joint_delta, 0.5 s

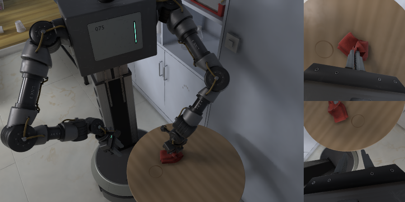R joints 49 36 -121 117 -2 -48 61, 284 -107 743, 22 42 -88, 88 -47 0, 41. L joints 63 13 -122 80 -52 -5 -14, 365 137 687, -25 -4 -97, -15 99 0, 4. Torso joints 815. Base. Camera 1042 -247 1818, -65 28 -70, 42 91 -3

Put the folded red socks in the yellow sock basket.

R500500500499500501500500 L489464498457499505486532 B500500500
